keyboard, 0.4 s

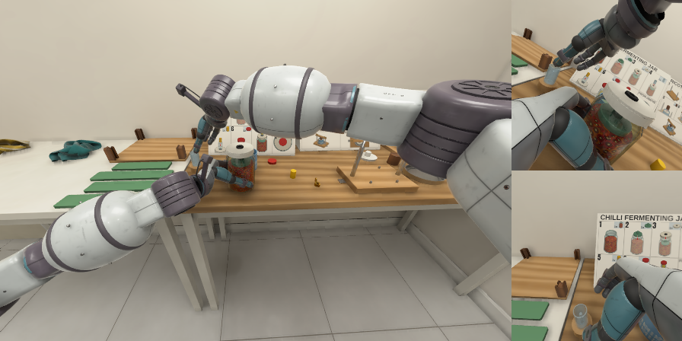R -200 254 599, -51 86 9, 17 0 99, 68, tips 21 14 154, 29 102 155, 6 102 154. L -56 335 500, 77 47 43, 49 0 -87, 89, tips 22 0 155, 29 -109 155, 5 -110 155. Camera 381, 0 53 85, 100 0 0

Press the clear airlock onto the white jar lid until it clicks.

R> a11 f18 w7 x9 thumb 0 5 0 index 0 -5 0 middle 0 -5 0 L> x15
